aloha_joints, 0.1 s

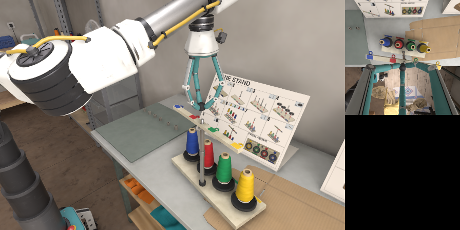R joints 80 75 -58 70 -101 109 -67, 491 -586 336, 0 0 -100, -51 -86 0, 14, tips 0 -13 198, 12 8 198, -12 7 198. Torso joints 453. Base. Camera 73 -961 630, 55 67 -50, 75 -66 -6
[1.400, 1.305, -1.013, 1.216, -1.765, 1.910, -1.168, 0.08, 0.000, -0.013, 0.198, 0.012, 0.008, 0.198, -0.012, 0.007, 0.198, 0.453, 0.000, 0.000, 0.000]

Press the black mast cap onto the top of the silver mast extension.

[1.371, 1.318, -1.020, 1.216, -1.761, 1.876, -1.178, 0.00, 0.000, -0.005, 0.195, -0.002, 0.001, 0.193, 0.002, 0.000, 0.193, 0.453, 0.000, 0.000, 0.000]
